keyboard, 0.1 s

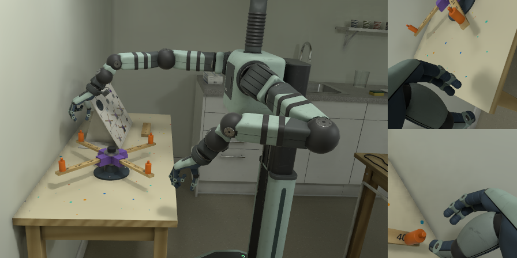R -442 443 1395, -1 100 -1, -94 -1 -34, 34, tips 13 16 105, 20 63 105, 5 62 105, -8 34 55. L 7 504 966, 1 100 -1, 92 -1 -39, 34, tips 12 -16 104, 20 -63 106, 5 -63 105, -8 -34 56. Base. Camera 620, 2 31 95, 100 -7 0

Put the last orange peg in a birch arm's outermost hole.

R> r19
